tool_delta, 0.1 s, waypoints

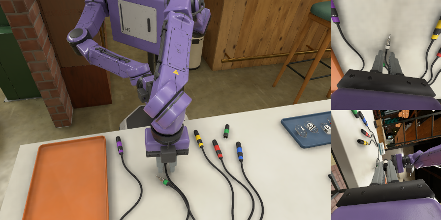R 11 450 489, 45 0 -90, 0 -100 0, 13. L 9 501 337, 0 100 1, 100 0 9, 19. Camera 524, 1 67 74, 100 -1 0

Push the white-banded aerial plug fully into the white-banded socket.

R500501500500499500487 L500500508500500499500
